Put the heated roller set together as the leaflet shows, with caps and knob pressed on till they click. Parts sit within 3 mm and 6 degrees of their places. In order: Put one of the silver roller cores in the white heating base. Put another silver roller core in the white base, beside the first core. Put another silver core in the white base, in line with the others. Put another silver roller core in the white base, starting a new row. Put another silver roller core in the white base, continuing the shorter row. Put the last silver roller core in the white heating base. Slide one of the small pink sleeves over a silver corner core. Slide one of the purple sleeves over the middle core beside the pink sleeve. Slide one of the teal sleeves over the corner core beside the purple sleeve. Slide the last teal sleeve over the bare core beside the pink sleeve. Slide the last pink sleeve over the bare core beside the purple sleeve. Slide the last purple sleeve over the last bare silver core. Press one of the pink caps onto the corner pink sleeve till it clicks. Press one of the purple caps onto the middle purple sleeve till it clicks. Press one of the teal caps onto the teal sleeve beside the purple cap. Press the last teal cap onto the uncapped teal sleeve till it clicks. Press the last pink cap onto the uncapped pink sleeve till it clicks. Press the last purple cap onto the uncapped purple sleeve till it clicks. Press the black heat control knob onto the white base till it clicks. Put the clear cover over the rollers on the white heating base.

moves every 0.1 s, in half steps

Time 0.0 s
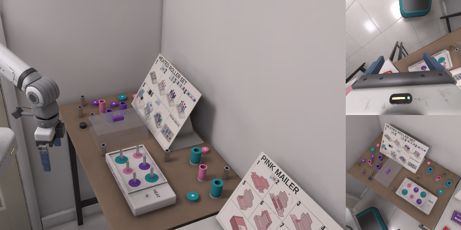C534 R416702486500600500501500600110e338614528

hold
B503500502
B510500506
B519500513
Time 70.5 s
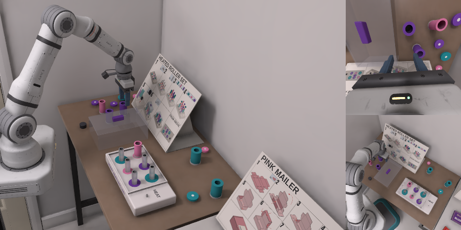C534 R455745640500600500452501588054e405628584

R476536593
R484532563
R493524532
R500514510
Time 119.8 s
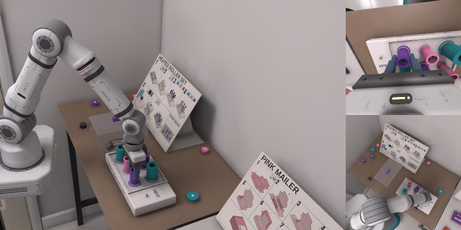C534 R476749521501600500456500590036e412623534

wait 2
R500502500
hold
R500502500500500500513
hold
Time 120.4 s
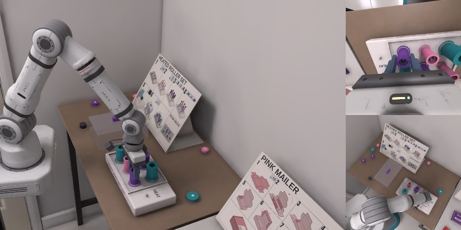C534 R475749522500600500456500590039e413623534

hold
hold
hold
hold
R499462502
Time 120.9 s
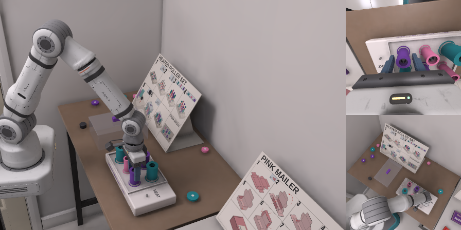C534 R475750522500600500456500590049e413623534

R499426507500498500500
R498416532500492500500
R496430560500486500500
R497448586500480500500
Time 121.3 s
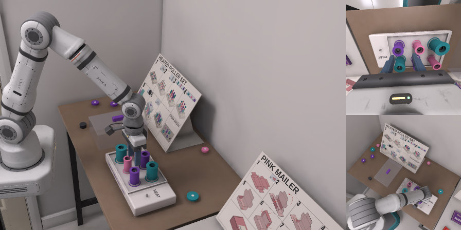C534 R475734528501600500451501587049e402618539

R493466601500478500500
R494482606502476501500
R494490609502474501500
R494494609502474501500
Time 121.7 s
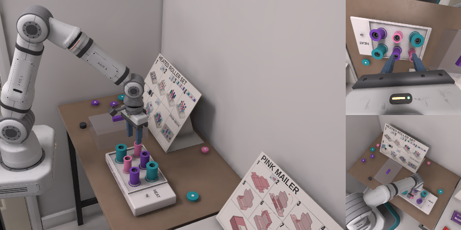C534 R473729551500600500436501577049e397616546

R493496611500476500500
R494496612501476498500
R494496612503474500500
R494496609502474501500
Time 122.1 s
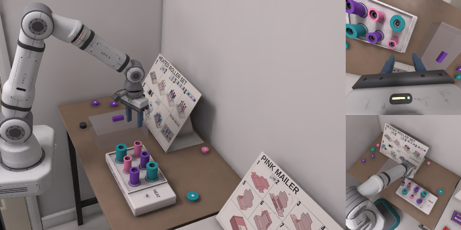C534 R472727575501600500423501564049e397617553

R494496609502474501500
R494498612502476501500
R494496612502476501500
R493496611500474500500
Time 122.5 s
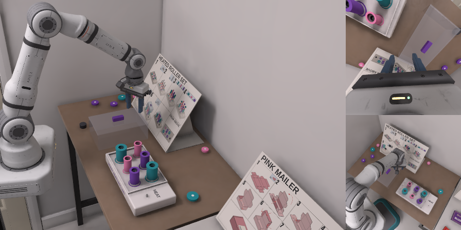C534 R470726599500600499412500548049e400619562

R494496609501474498500
R494496609503474500500
R496496610502476501500
R496496610502476501500
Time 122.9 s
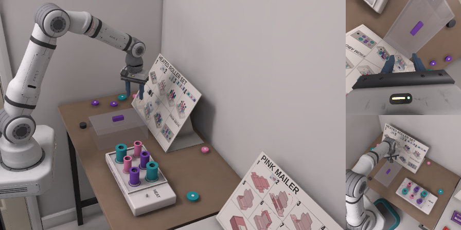C534 R468725623500600499405500530049e404623572

R493496611502474501500
R491496609500474500500
R494496609501476498500
R494496609503476500500
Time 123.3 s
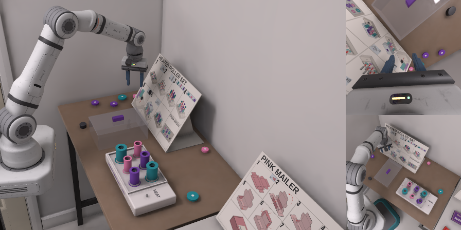C534 R467724647500600499401500511049e407630585

R494496609502474501500
R494498609500474500500
R494502609500476500500
R494512606503476500500
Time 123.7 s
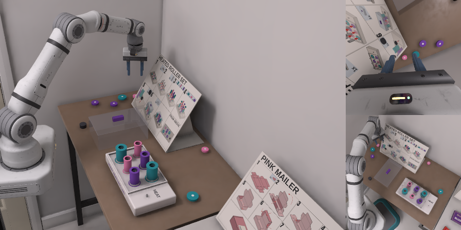C534 R465724671500600499400500492049e411642600

R493530601503476500500
R495556585500480500500
R498580564500486500500
R499598537503492500500
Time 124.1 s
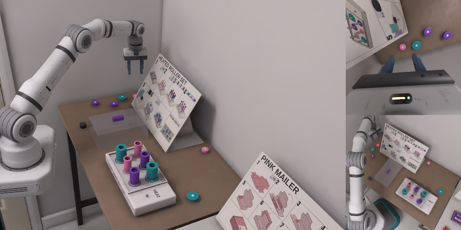C534 R464736690500600499403499477049e414658614

R499606514
R499606502
R500598500
R501570498500500500500
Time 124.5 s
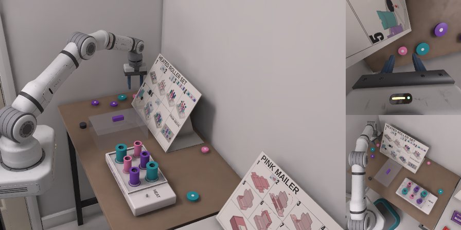C534 R464758692500600500403500476049e416667619

R501538498
R501516498
R498506499
hold
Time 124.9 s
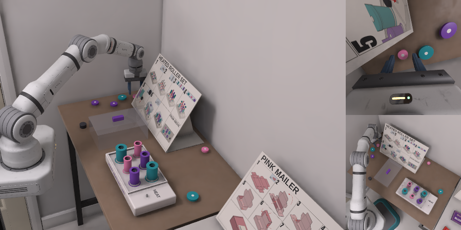C534 R464764692500600500403500476049e417670620

hold
hold
R503512500
R503524500
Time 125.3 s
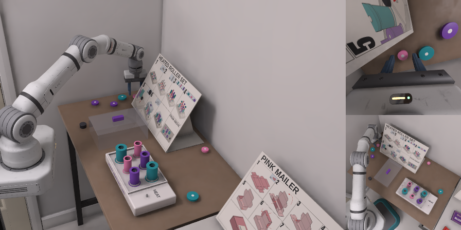C534 R464766692500600500403500476049e417670620

R501524498
R498516499
R498508499
hold
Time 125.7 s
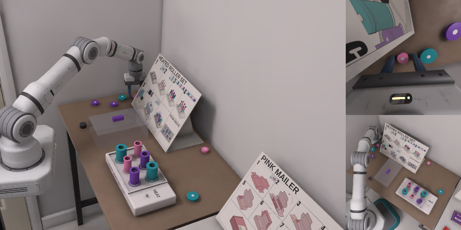C534 R464769692500600500403500476049e418672620

hold
R500498500500500500460
R500498500500500500460
R500500500500500500460
R500500500500500500461
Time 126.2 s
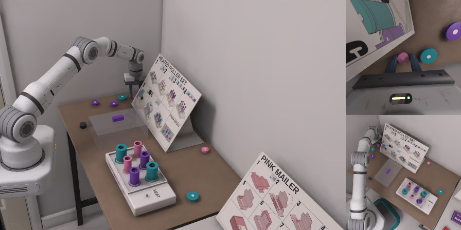C534 R464769692500600500403500476031e418672620

hold
hold
hold
hold
R500462500
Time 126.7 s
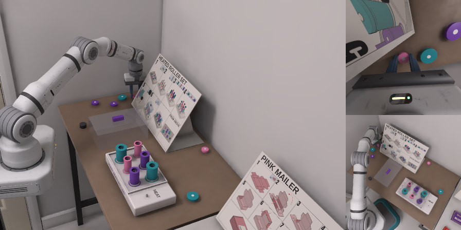C534 R464768692500600500403500476030e418672620

R500422500
R500396497
R499392494500502500500
R502394478500508500500
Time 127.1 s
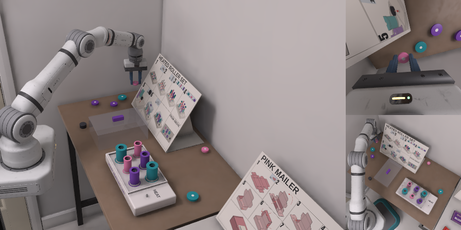C534 R464746691500600500403500477030e415663617

R503402454500514500500
R505424425500520500500
R507450406499526502500
R509474393499532502500
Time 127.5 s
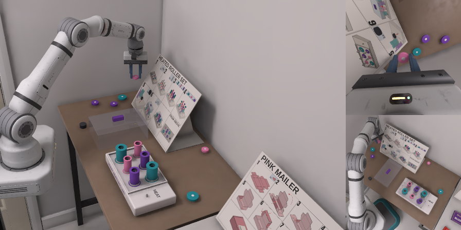C534 R465732674500600501400500494030e412646605

R510490389497534500500
R508500388498534499500
R508504388500534500500
R507504386499534502500
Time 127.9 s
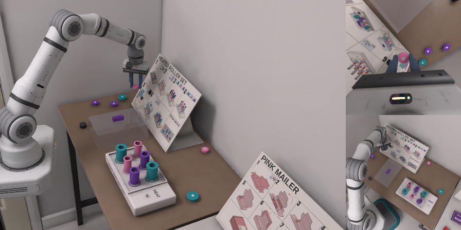C534 R468732649500600501402500521030e410634590

R508504388499534502500
R508504388498534499500
R510504386498534499500
R510504386500532500500
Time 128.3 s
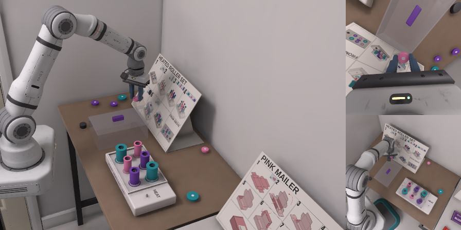C534 R470733624500600501411500545030e408626576

R508504388499532502500
R508504388497534500500
R508504388498534499500
R508504388500534500500
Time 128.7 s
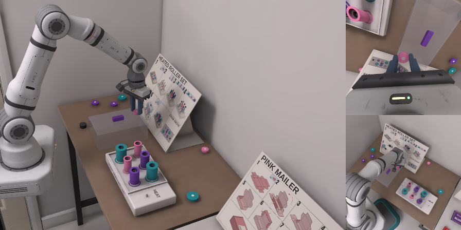C534 R472734599500600501425500566030e405621565

R508504388500534500500
R508504388497534500500
R508506388497532500500
R512510390498532499500
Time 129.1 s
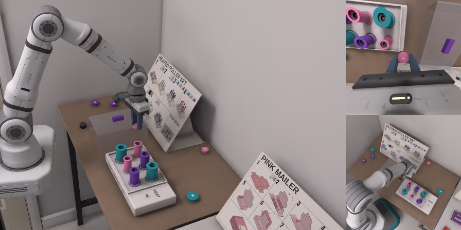C534 R474735575500600501444500583030e404619555

R508514398500530500500
R507514429499522502500
R504514462497512500500
R503510487
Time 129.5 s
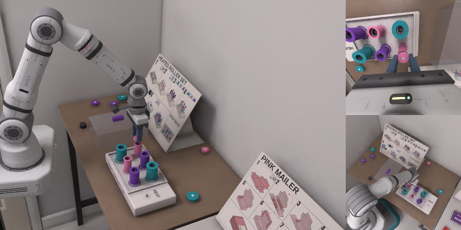C534 R475738562500600500456500590030e405619550

R501506496
hold
hold
hold
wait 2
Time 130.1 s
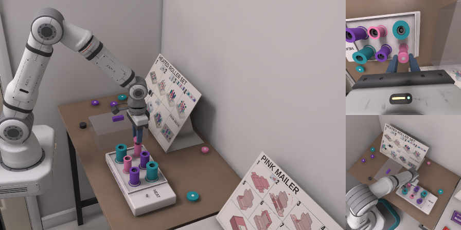C534 R475739561500600500456500590030e406619550

R502508501
R502514501501500498500
R502514501
R500512500
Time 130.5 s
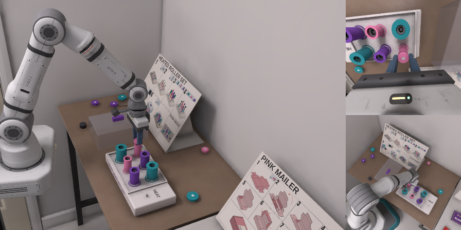C534 R476741562501600500456500590030e407620550

R500514500
R500516500
R498516499
R498522499
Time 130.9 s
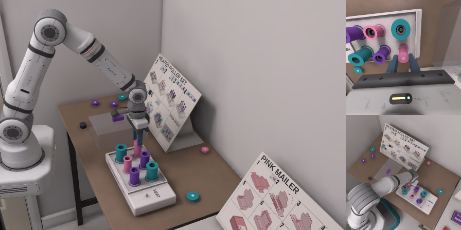C534 R476743561501600501456500590030e408620550

R500522500
hold
R500524500
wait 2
R500512500
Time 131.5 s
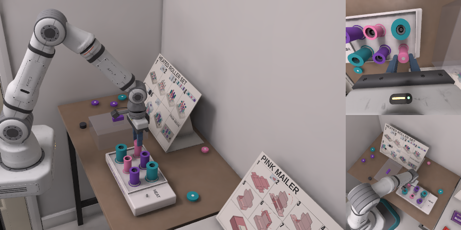C534 R476743561502600501456500590030e408621550

R498502499
R498496499
R498490499
R500490500
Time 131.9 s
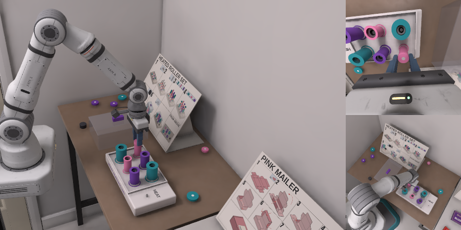C534 R476742561501600500456500590030e407620550

hold
hold
hold
R499504502
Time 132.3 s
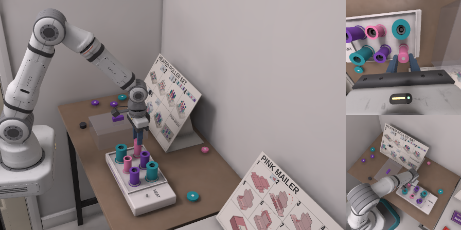C534 R476741561501600500456500590030e407620550

R500508500
R500508500
R500504500500500500513
hold
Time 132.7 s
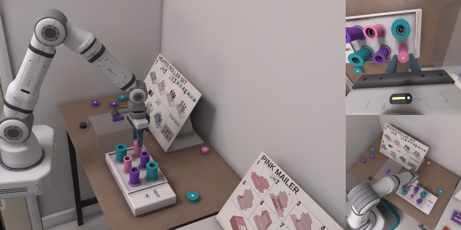C534 R476743561501600500456500590037e408621550

hold
hold
hold
hold
R497470508
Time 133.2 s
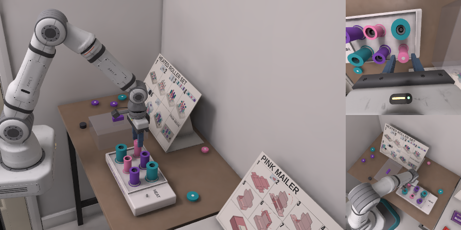C534 R476742562500600500456500590043e408621550

R491444521500500500511
R481444551
R474462579500498500500
R471482596
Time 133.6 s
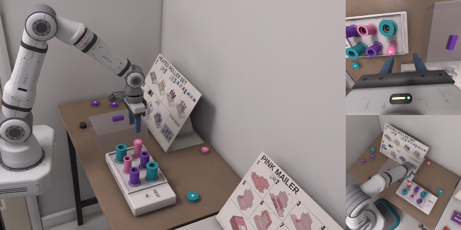C534 R471732575501600500456500590054e400617552

R466498603
R465508604502498501500
R465514604
R466518603
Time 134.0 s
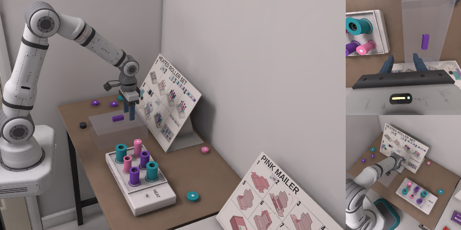C534 R463734597501600500455500589054e398618560

R466522603
R466524603502498501500
R466526603
R466528603
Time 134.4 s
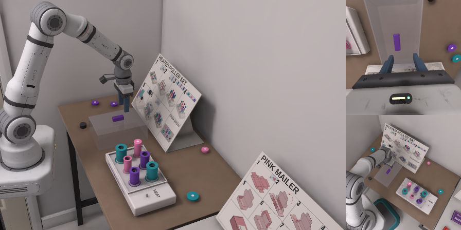C534 R456739619500600500454500589054e400621570

R466530603500498500500
R467532601
R467532601
R466534600
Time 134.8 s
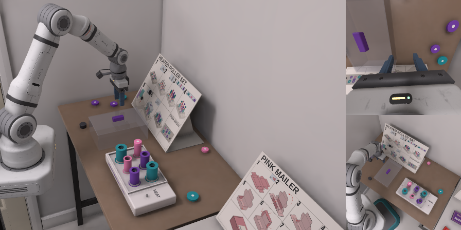C534 R448745641500600499453501588054e402627584

R467536598503498500500
R468540597
R469544595502498501500
R472552589
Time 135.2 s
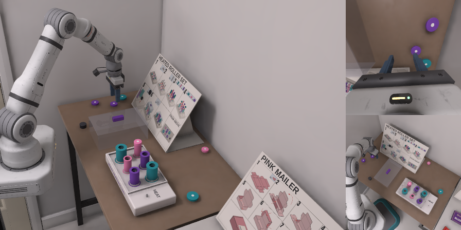C534 R441754662500600500452500588054e403636599

R476558577
R485548546
R493532519
R499516504
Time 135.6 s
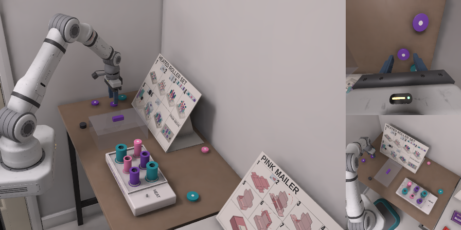C534 R438763671500600500452500588054e403644608

hold
hold
hold
hold
hold
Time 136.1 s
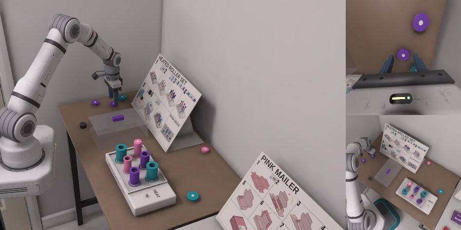C534 R438764671500600500452500588054e404645609

R500512500
R503522500
R503524500
R500516500
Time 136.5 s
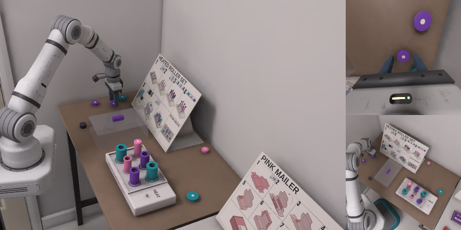C534 R438767671500600500452500588054e405647610

R498508499
hold
hold
R500500500500498500460
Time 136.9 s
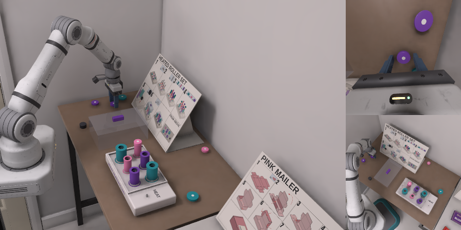C534 R438769671500600500452500588054e405647610

R500500500500498500460
R500500500500500500460
R500500500500500500460
R500500500500500500490
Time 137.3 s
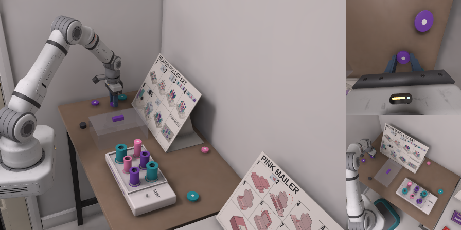C534 R438768671500600500451500587035e405647610

R500498500500500500490
R500498500500500500490
R500500500500500500490
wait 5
R503462492
R506428479
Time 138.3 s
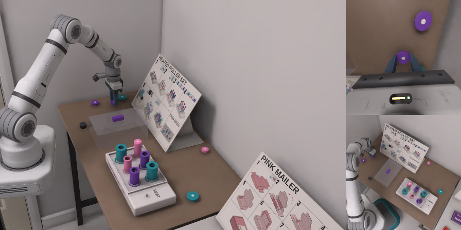C534 R439763670500600500451500587035e404646609

R514416453500502500500
R524426430
R532440413
R533452404
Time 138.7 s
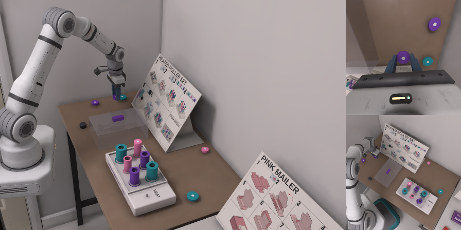C534 R444748654500600501452499588035e402634595

R534460400
R535466398498502499500
R537472397
R537476397
